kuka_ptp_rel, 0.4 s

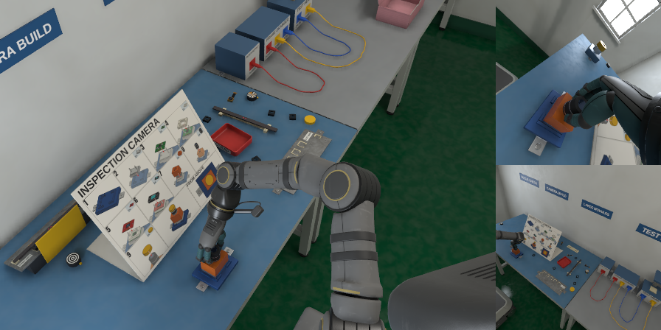R joints 69 58 51 92 -9 61 -108, 438 -129 75, 0 0 -100, 10 99 0, 24, tips 13 18 104, 18 55 105, 4 55 105. Torso joints 575. Base. Camera 51 354 1092, 34 -57 -75, -86 -51 0

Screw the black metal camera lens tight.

PTP_REL {A1 7.38, A2 -12.48, A3 -0.29, A4 21.43, A5 14.81, A6 -34.61, A7 22.37}
GRIP(9.2)
SET_index({index_x -0.4, index_y 0.7, index_z 1.0})
